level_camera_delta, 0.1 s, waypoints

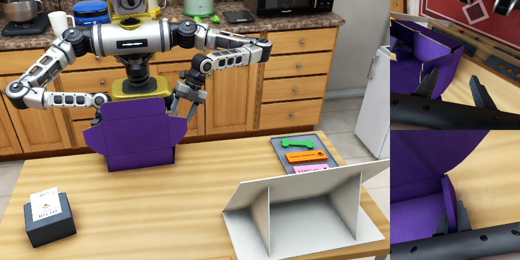R -328 814 990, 9 85 -52, -99 0 -17, 9. L -73 719 1115, -41 87 -27, 86 46 20, 60. Base. Camera 840, -1 57 82, 100 3 0

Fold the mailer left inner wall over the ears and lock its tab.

R501502501501499500497 L480503491496503491517 B500500500
